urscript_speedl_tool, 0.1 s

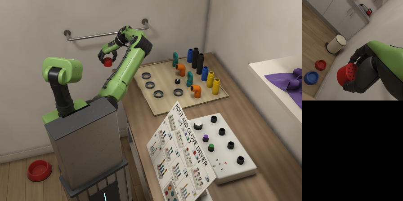R -276 1034 1515, -21 97 16, -95 -16 -27, 43, tips 15 15 125, 25 73 125, 4 73 125, -10 43 56. Base. Camera 1187, -1 67 75, 100 2 0

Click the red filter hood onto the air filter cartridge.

speedl(in_tool([0.113, 0.195, -0.020, -0.10, 0.10, -0.64]), a=5)
rq_move(181)
set_thumb([0.000, 0.000, 0.000])
set_index([0.000, 0.000, 0.000])
set_middle([0.000, 0.000, 0.000])
set_ring([0.000, 0.000, 0.000])
set_base([0.000, 0.000, 0.00])
